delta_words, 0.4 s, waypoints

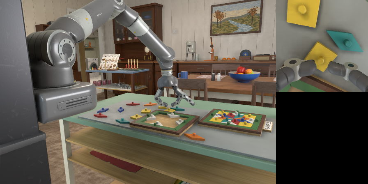R 164 313 1141, 6 100 -1, 99 -6 -8, 18, tips 0 -22 158, 30 122 159, 0 20 160, -30 125 157. Base. Camera 357, -1 19 98, 100 4 0

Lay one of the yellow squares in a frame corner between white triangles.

R down 12 near 1 tipaway 0 close 9t500505500i500503497m500495500r500500500 B500500500
